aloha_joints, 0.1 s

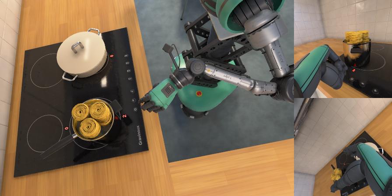R joints 109 25 -53 117 -126 84 -26, 451 87 1330, 37 91 -16, 87 -40 -28, 96, tips 15 -12 123, 21 106 124, 4 106 125, -13 107 122, -28 104 102. L joints -31 52 37 144 8 -59 92, 464 399 994, 71 -8 -70, -53 -72 -45, 0, tips 21 -44 80, 18 -46 124, 6 -44 75, -10 -40 66, -22 -39 60. Torso joints 218. Camera 413 650 1619, 4 -38 -92, -98 18 -12
[-0.544, 0.911, 0.652, 2.506, 0.146, -1.026, 1.613, 0.00, 0.021, -0.044, 0.080, 0.018, -0.046, 0.124, 0.006, -0.044, 0.075, -0.010, -0.040, 0.066, -0.022, -0.039, 0.060, 1.905, 0.438, -0.933, 2.044, -2.198, 1.475, -0.462, 1.00, 0.015, -0.012, 0.123, 0.021, 0.106, 0.124, 0.004, 0.106, 0.125, -0.013, 0.107, 0.122, -0.028, 0.104, 0.102, 0.218]

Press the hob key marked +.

[-0.729, 0.836, 0.985, 2.417, 0.524, -0.762, 1.324, 0.00, 0.021, -0.044, 0.081, 0.017, -0.047, 0.125, 0.006, -0.044, 0.075, -0.010, -0.040, 0.066, -0.022, -0.039, 0.059, 1.904, 0.438, -0.935, 2.044, -2.199, 1.474, -0.462, 1.00, 0.015, -0.012, 0.123, 0.021, 0.106, 0.124, 0.004, 0.106, 0.125, -0.013, 0.107, 0.122, -0.028, 0.104, 0.102, 0.218]
